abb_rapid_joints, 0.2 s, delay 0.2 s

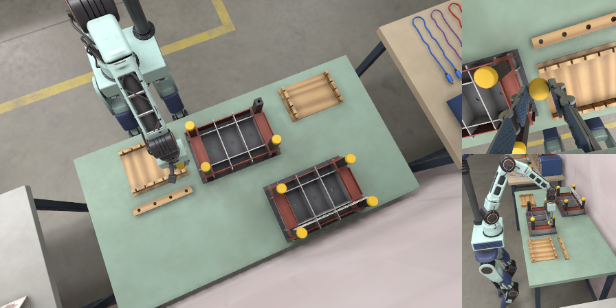R joints -24 24 -17 110 9 47 3, 477 75 1009, 1 0 -100, -2 -100 0, 36. Torso joints 409. Base. Camera 723 160 2031, -20 10 -98, 38 92 2
MoveAbsJ [-23.8,23.8,-17.3,109.9,9.3,47.3,2.6], vmax, fine, tool0;
g_MoveTo 36.4;
Set_torso [408.8];
Set_base [0.0,0.0,0.0];

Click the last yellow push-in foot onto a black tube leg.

MoveAbsJ [-37.5,20.9,-16.9,109.2,7.9,50.8,17.7], vmax, fine, tool0;
g_MoveTo 0.0;
Set_torso [409.6];
